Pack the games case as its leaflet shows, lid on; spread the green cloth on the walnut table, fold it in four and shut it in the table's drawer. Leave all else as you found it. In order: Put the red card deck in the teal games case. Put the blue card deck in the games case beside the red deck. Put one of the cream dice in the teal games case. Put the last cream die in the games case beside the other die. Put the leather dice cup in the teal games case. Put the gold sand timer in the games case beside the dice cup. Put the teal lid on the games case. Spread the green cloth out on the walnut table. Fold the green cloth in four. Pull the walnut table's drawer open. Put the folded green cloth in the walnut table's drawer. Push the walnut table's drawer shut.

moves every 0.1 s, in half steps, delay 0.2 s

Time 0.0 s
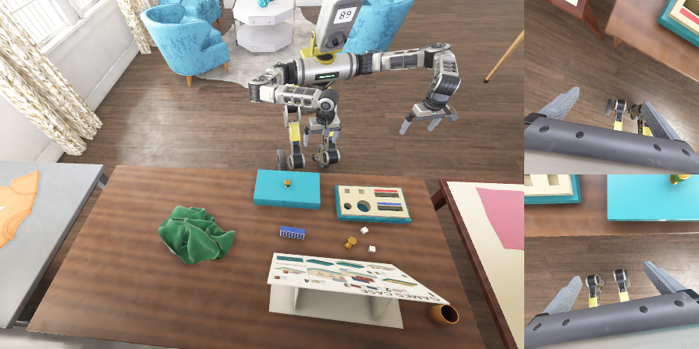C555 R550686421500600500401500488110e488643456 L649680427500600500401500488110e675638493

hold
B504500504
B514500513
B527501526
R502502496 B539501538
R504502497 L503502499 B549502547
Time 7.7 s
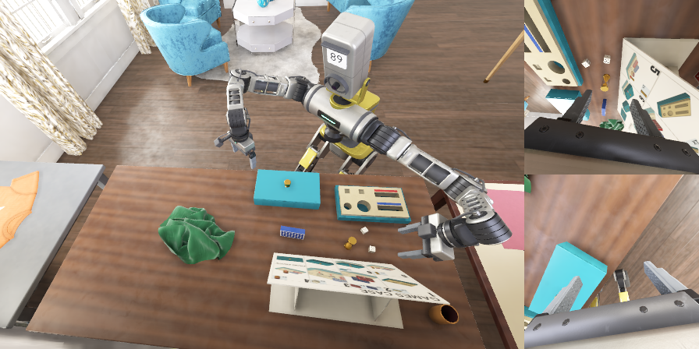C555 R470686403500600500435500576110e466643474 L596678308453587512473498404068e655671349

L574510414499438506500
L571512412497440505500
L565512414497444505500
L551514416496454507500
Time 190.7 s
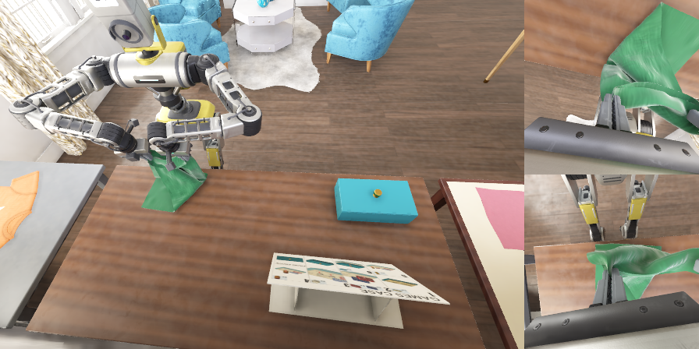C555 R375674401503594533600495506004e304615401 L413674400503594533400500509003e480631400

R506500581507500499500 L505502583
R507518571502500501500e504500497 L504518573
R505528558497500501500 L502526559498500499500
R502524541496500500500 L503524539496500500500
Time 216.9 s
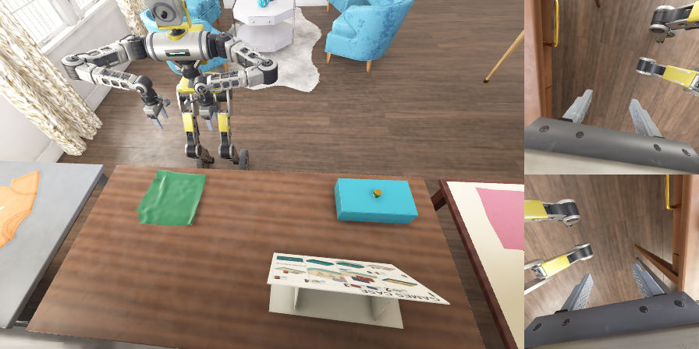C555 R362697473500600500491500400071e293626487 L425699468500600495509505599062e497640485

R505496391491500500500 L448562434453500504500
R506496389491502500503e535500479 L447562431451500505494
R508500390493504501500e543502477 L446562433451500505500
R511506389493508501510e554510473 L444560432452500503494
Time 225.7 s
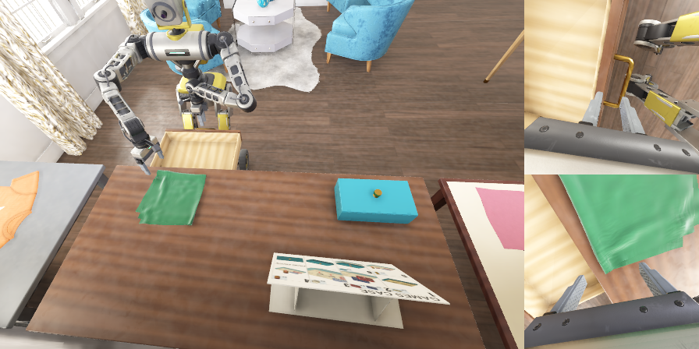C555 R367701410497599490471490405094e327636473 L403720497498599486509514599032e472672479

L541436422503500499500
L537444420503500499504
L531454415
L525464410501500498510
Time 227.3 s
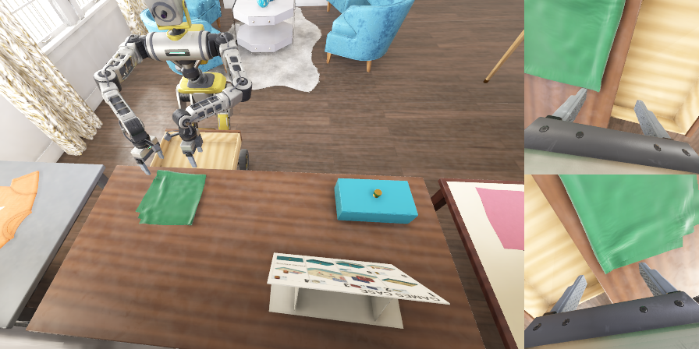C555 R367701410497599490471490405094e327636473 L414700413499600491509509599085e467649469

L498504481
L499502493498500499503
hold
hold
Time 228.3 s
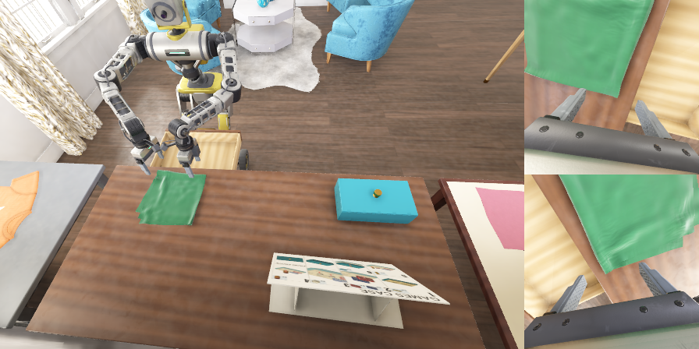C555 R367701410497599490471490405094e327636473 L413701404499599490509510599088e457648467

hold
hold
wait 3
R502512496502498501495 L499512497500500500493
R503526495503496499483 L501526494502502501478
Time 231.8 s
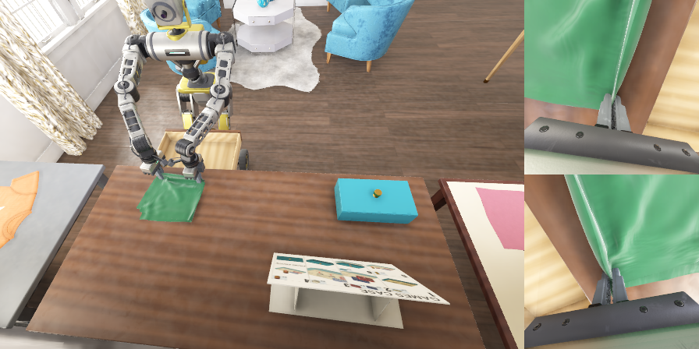C555 R368720407499600494476494403006e340649474 L413720399499600494514506599004e444655467

R497502501502502501490
hold
R500504500500500500500
hold
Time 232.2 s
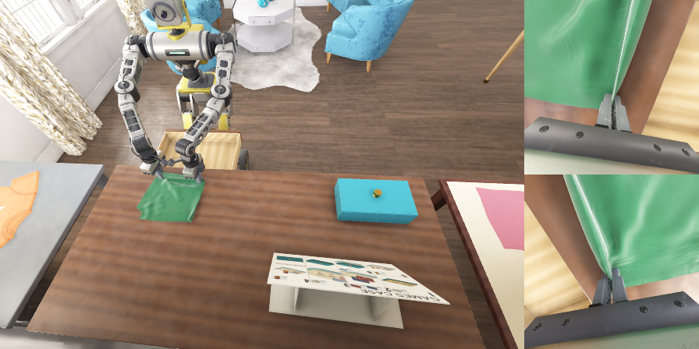C555 R368720407499600495475495403005e340649474 L414720400499600494514506599004e444655467

hold
hold
R498488499497496501500 L501486498497498501500
R501470498492492503500 L502466496493498501500e538486499
R502444496485488504500e445452493 L503442495486496502500e557476497
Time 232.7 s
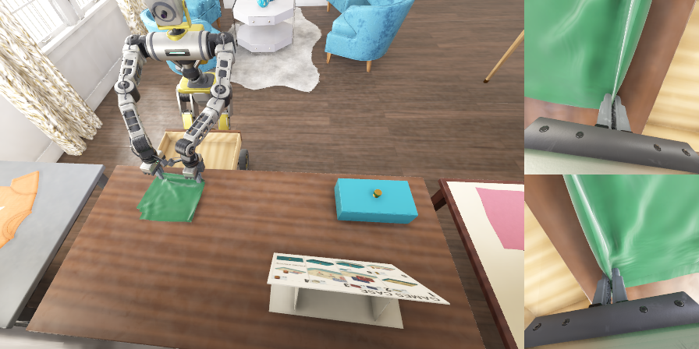C555 R368720407499600495476495403005e340649474 L414720400499600494514506599004e444655467

R504426500481486502500e440438495 L504428497481494502500
R504420506481486502500 L504420504481494502500
R505420512481486502500 L505418512481496502500
R507418521483490503500 L505420525484498501500
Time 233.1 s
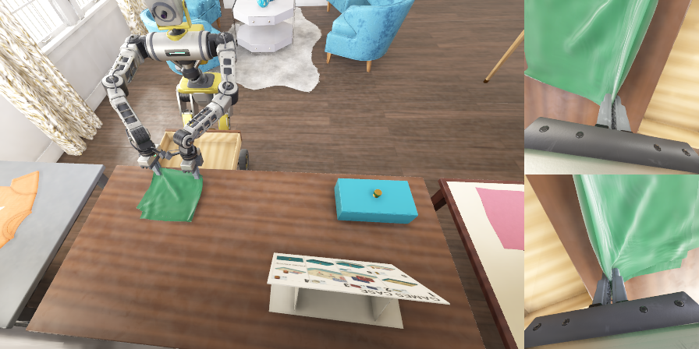C555 R369709406498599484484484403005e330640473 L414709399498599484511516598004e456651467

R506418532486496502500 L505422540487498500500
R505420538488498501500 L505420549487498500500
R505422543488498501500e467444517 L506420555488500501500
R506426546490500502500 L505426556490502502500
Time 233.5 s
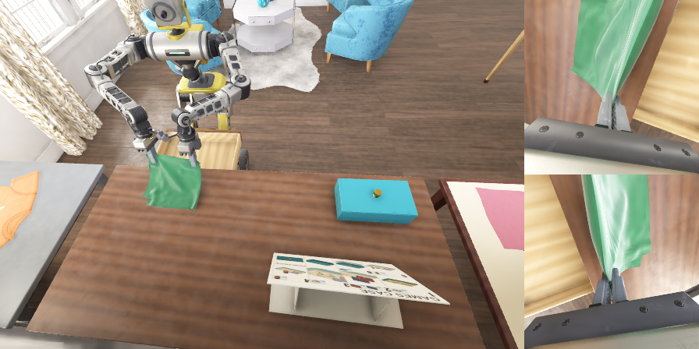C555 R370691411497596471491471405005e319628475 L415691404498596472508528596004e469645469

R506434550491500500500 L505434556490500502500
R507444553493500501500 L506444559493500501500e536474518
R505456556495500502500 L505454561496500500500
R507466553496500500500 L506466555496500498500
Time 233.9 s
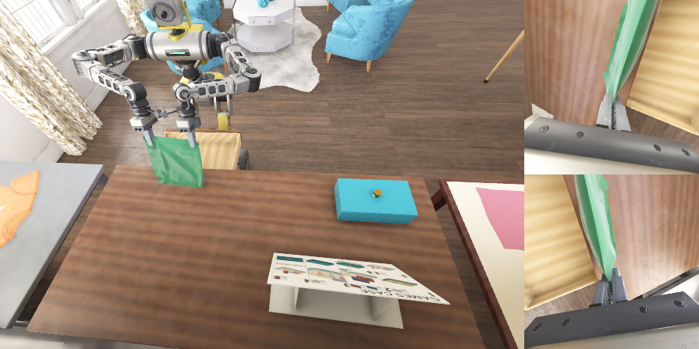C555 R372675421497593464492463407005e312617479 L417675416497593463508537593004e479640473

R506476546 L505476545498500499500
R503480530497500501500 L502482532
R501488521 L501490521
L501496507498500499500
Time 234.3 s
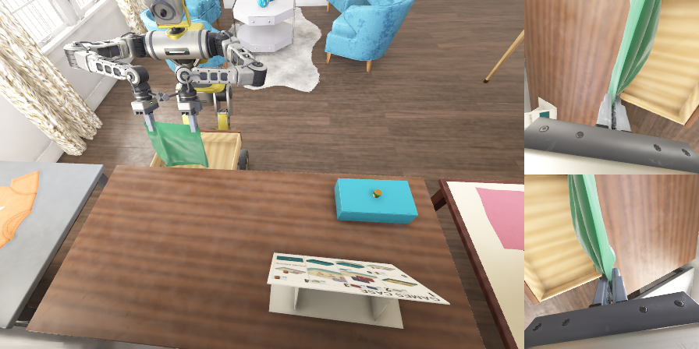C555 R373667432497592460492460409005e309611482 L419667428497592460508540591004e485636476

R501500503
L500500500
hold
hold
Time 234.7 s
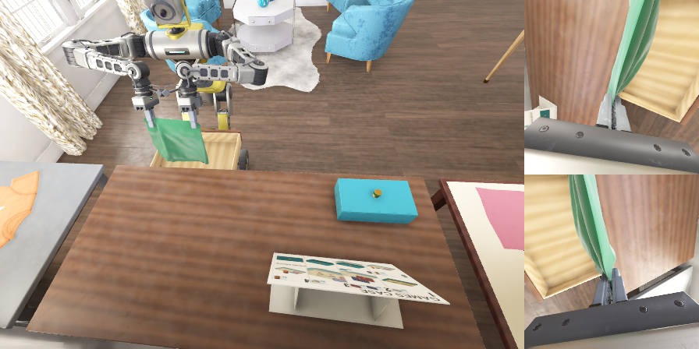C555 R373666435496591459492459409005e308610483 L419665431497591460508541591004e486636476

hold
hold
hold
hold
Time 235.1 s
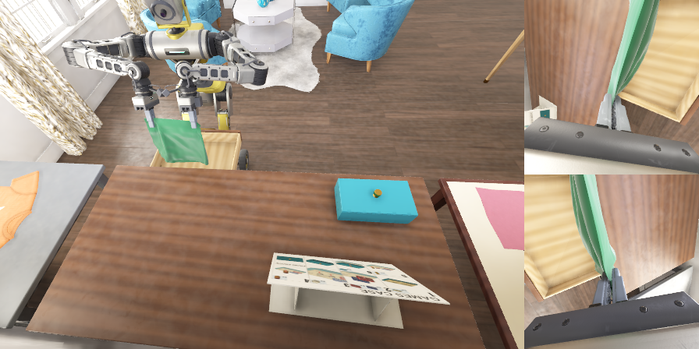C555 R373666435496591460492459409005e308610483 L419665431497591460508540591004e486636476

hold
hold
hold
R501514498 L501516498499502502500
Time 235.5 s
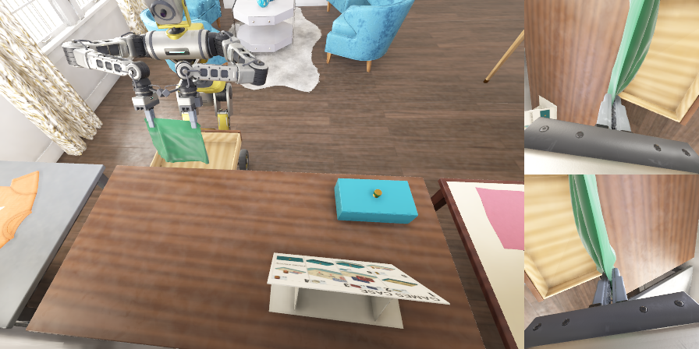C555 R373666435496591460492459409005e308610483 L419665431497591460508540591004e486636476

R502534496498500499500 L499534497497502501500
R501556494496500500500 L499556493495500502500
R498570490493500501500 L498570490493500501500
R500576482493500501500 L500578482493500501500
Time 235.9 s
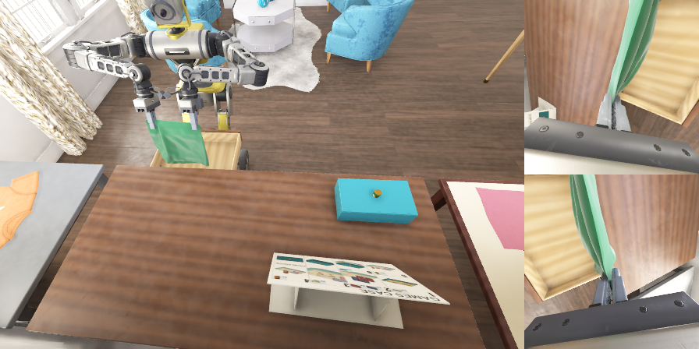C555 R374669434496591459492459409005e308612482 L419669430496591459508541591004e486638477

R499576479494500499500 L500578478
R498574486e507534490 L500574487497500501500
R500572500e506530492 L499570502
R502568528502500501500e504532493 L502568528501500498500
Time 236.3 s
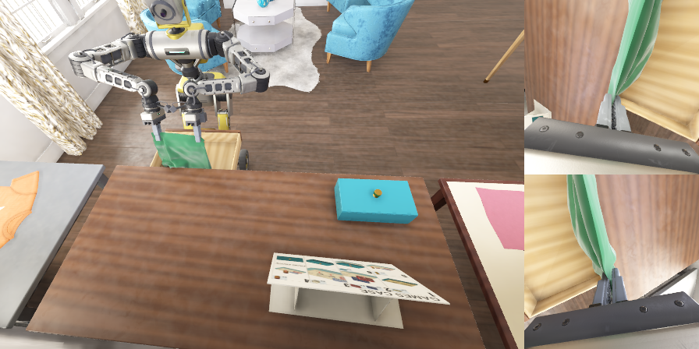C555 R373685431496589455492455411005e309620479 L419685427496589455508545589004e487646478

R504564551506500501500e500530496 L502566550505500498500
R503564562507500499500e499528497 L504564564509500500500
R505564567510500498500 L505564567509500500500
R504564569509500500500 L505562567509500500500
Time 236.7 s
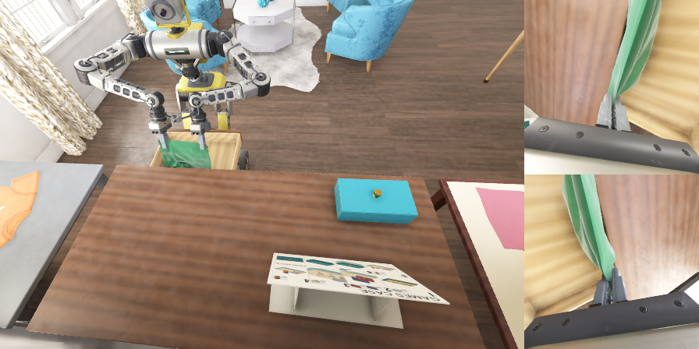C555 R374700436496590457492457410005e310627478 L419700432496590456508544589004e489652481

R504562569509500500500 L505564567509500500500
R505562567509500500500 L506564568509500500500
R505562567510500498500 L505564567510500498500
R505562565512500499500 L504560564512500499500e504520515
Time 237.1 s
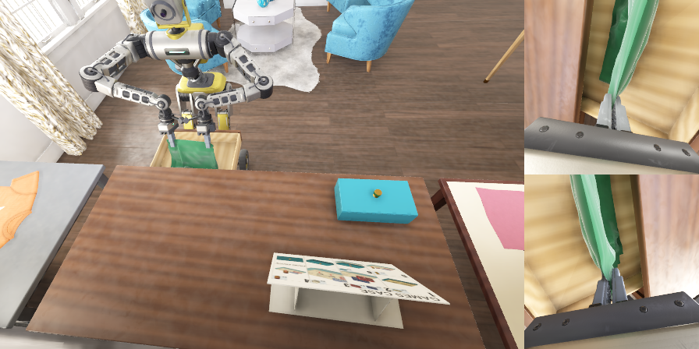C555 R375715451497593463492462408005e311635477 L420714447496593462508538592004e492659485

R505560563513500500500 L505558563513500500500
R505554558516500499500 L505556558516500499500
R503550553519500498500e508528502 L504552555519500498500
R502548550519500498500 L502548550519500498500
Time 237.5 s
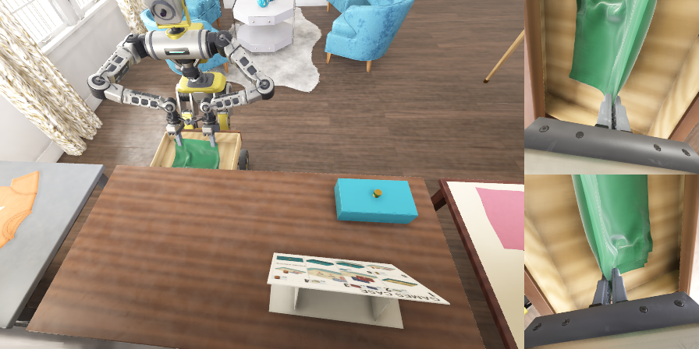C555 R376728465497596471491470405005e313644477 L421728461497595470508530595004e494664489

R503546548519498498500 L503546548521500499500
R503538539516500499500 L503536539516500499500
R502526528513500500500 L502526528512500499500
R502512514 L502514514
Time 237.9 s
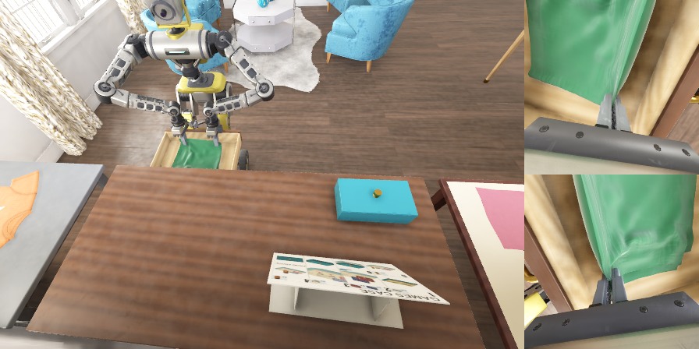C555 R377739476499599484491484402005e314651478 L422739472498599484509516598004e493669492

R500504504503500499500 L500504504
hold
hold
hold
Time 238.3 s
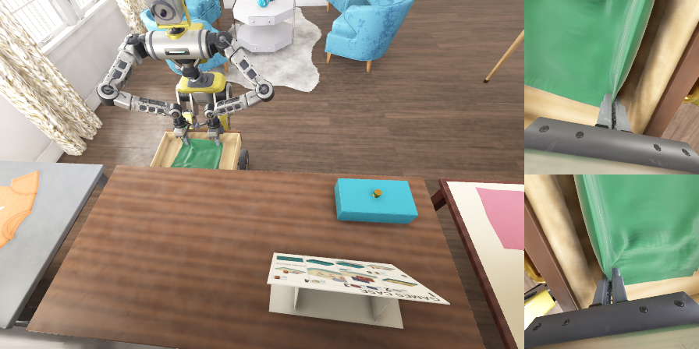C555 R378742480499599490491490401005e315654478 L423742476499599489509511599004e493670493

hold
hold
L499498497
hold
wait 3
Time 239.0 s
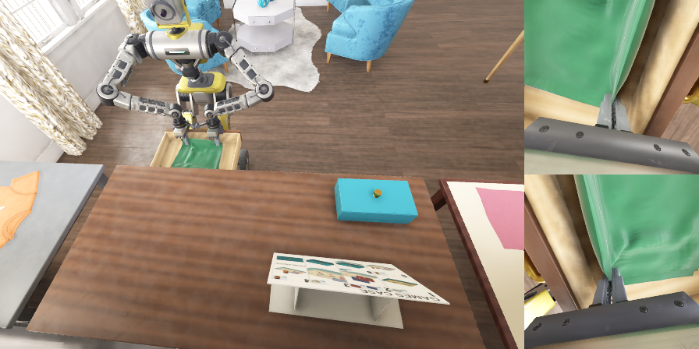C555 R378742480499599490491490401005e315654478 L422742476499599489509511599004e493670492

R500498500504500500510 L502500501504500500510
R502496501507500499524 L502498501509500500524
R500496500507500499500 L502498501510500498500
R500492500509500500500 L501494503510502498500
R500466500507500499500 L500470500507500499500
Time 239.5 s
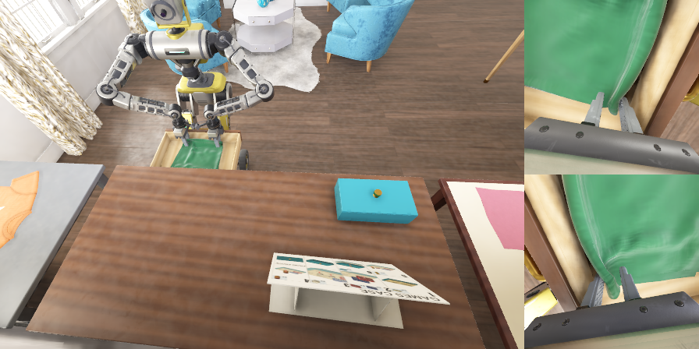C555 R378742480500600493491493401029e314653478 L423742476499600493509507599028e493670492

R499438497504500500500 L501442498504500500500
R499422497504500500500 L501426498504500500500
R497418496504500500508e486448497 L498424499504500500504
R483418494e471442504 L487436512
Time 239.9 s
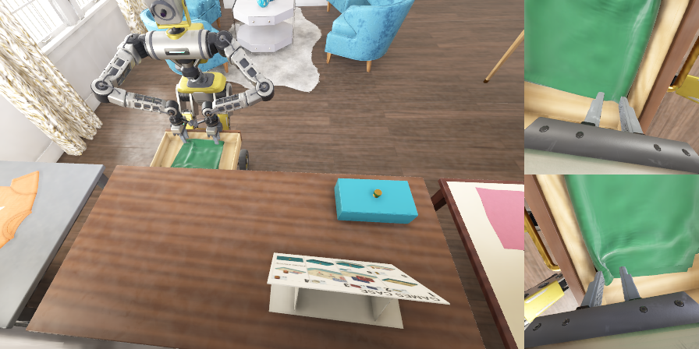C555 R377732480500600498491498400029e312649478 L423733476499600498509502600028e493667490

R467422490502500501511 L475456528498500499505
R449426486 L458482548494500499500
R437428482503500499512 L446506564491500500504e453530477
R431428481 L439516573488500501500
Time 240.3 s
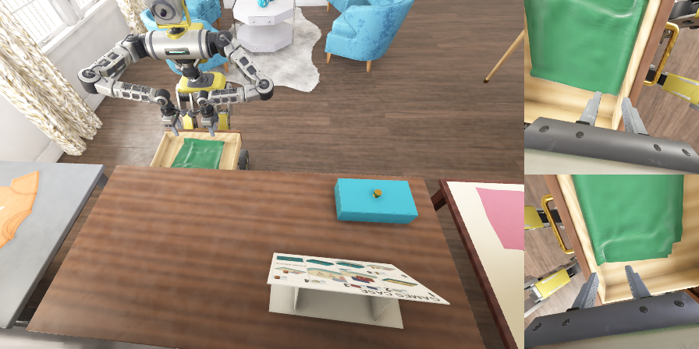C555 R372715478500600500491500400048e306637479 L419721480500600498509502600037e492663488

R431430481500500500508 L440516571488500501503
R439438483 L447514565490500502500
R449448486 L457512555493500501500
R465464489 L471508537496500500500
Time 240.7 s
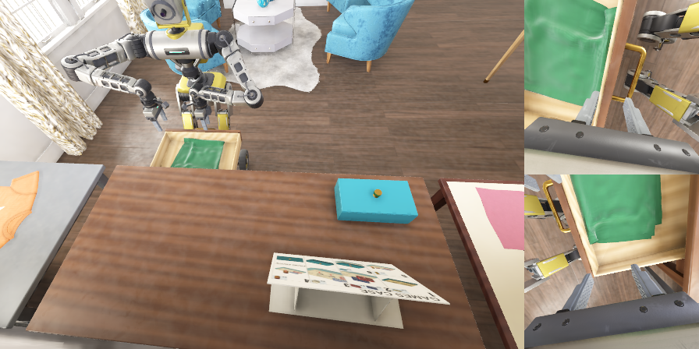C555 R358699474501600500491500400068e290628489 L407724495499599490509510599044e479671483

R479480494 L480504521497500501500
R490492497 L491502509
R496498498499500502503
hold
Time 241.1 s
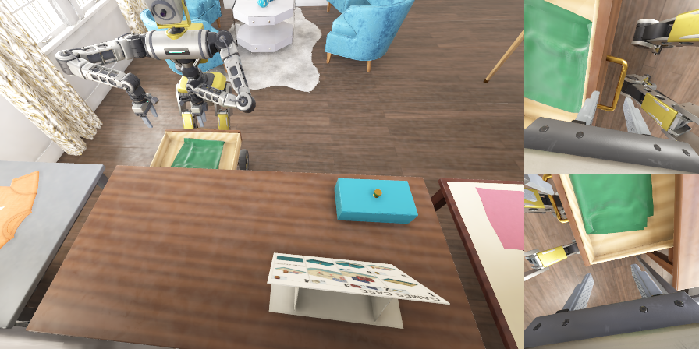C555 R351692473500600500491500400068e283624495 L401726503499599486509514599044e469678483

R500500500500500500500 L500500500
hold
hold
hold
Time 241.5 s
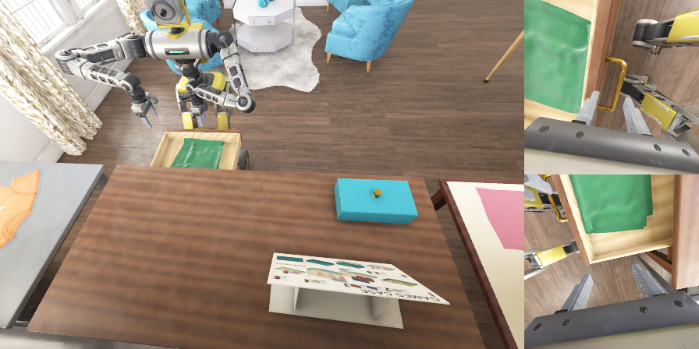C555 R350692473500600500491500400071e283624495 L401726503498599487509513599044e468678483

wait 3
L500508500
L501520503500500500495
L501534503
L501544503498500499495
L501548503
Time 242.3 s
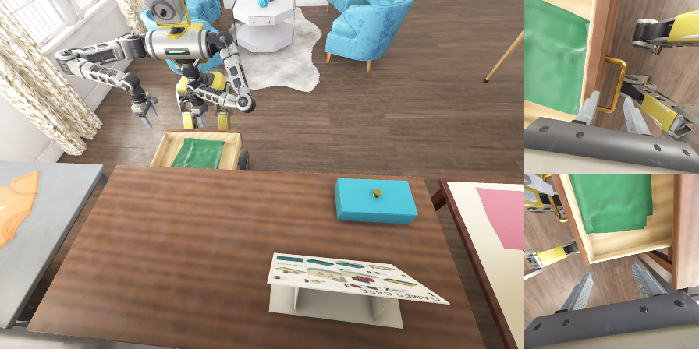C555 R350692473500600500491500400071e283624496 L401728503498599487509513599039e469679484

L500548504
L501542503
L501532503500500500496
L501522503
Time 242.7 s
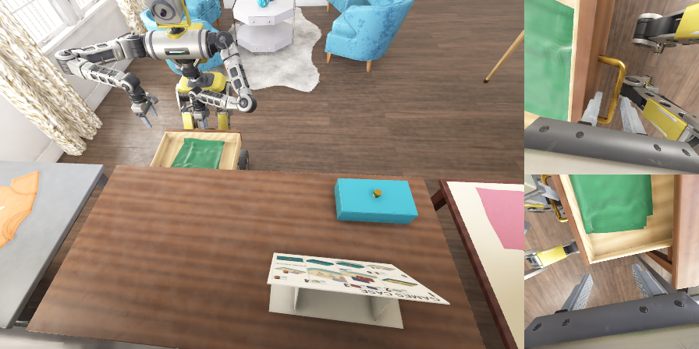C555 R350692473500600500491500400071e283624496 L401738504499599486509514599034e470682487

L499514502
hold
hold
L500500500500500500470
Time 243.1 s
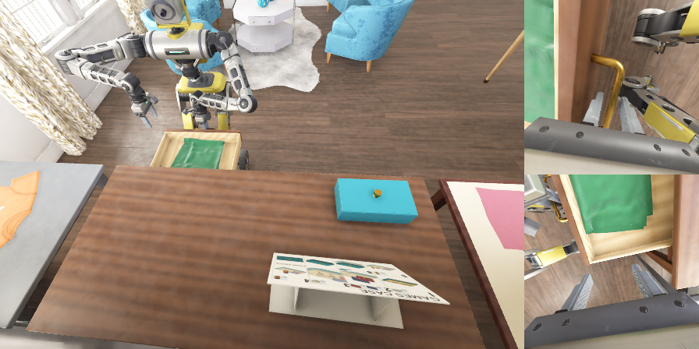C555 R351692473500600500491500400071e283624496 L401743504499599486509514599030e470684488

hold
hold
hold
L501500498
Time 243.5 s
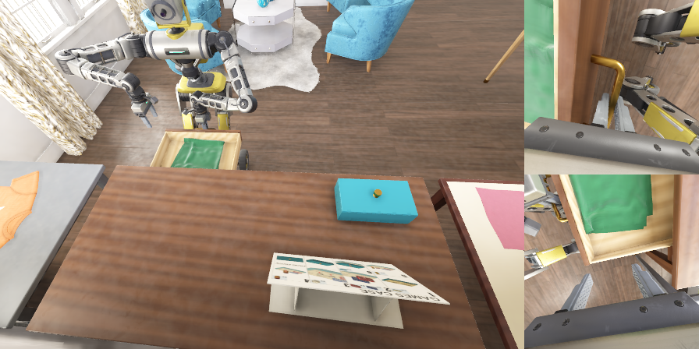C555 R350692473500600500491500400071e283624496 L401743504499599486509514599012e470684488

L499500484496502500500
L497500461488502501500
L495500421474502503500
L492498391462500504500e500476478
L493498380461502503500
L492498377459502502500
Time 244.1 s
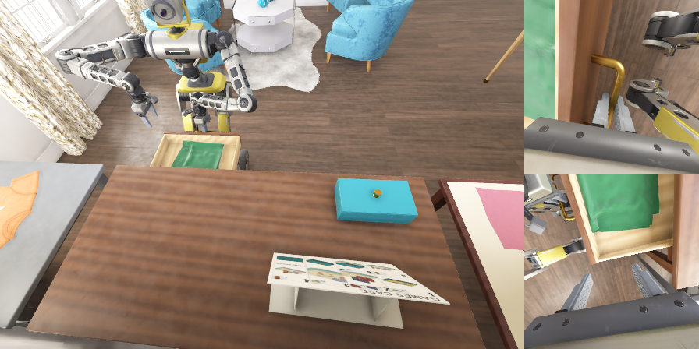C555 R351692473500600500491500400071e283624496 L400743496498597476508524597012e470683487

L492496377458502504500
L492496377458502504500
L493494376461502503500e493482483
L492494377463502502500e488484483
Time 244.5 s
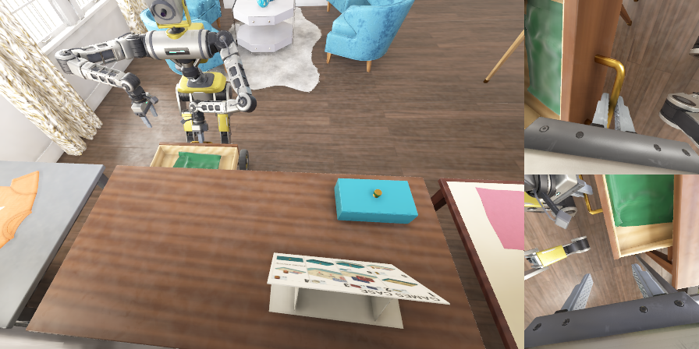C555 R351692473500600500491500400071e283624496 L398743474496588452507548587012e469679484

L491494375463502502500e485488486
L492492377463502502500e482490487
L491492384468502502500
L492492391472502502500
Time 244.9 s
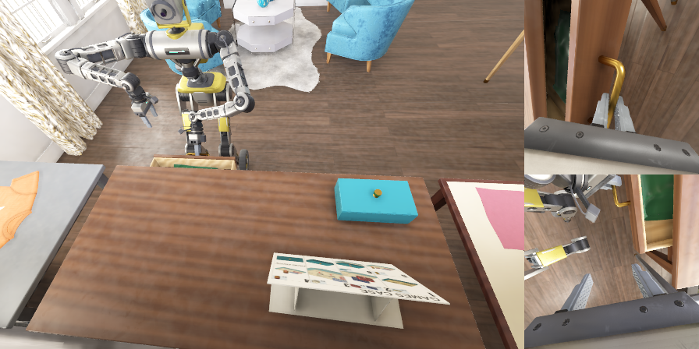C555 R351692473500600500491500400071e283624496 L396743450494573432506568573012e467677481

L494494405479502501500
L493494420485502499500
L495494435489502499500
L495494448491500500500
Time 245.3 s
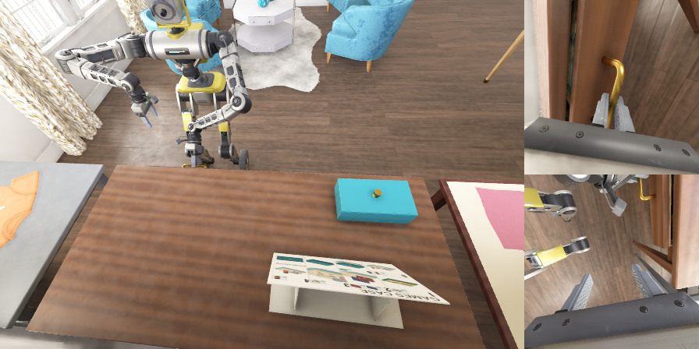C555 R351692473500600500491500400071e283624496 L395742432493562422505578562012e463676480

L496494462
L496494471e491492491
Re503496499
L497494483496502500500
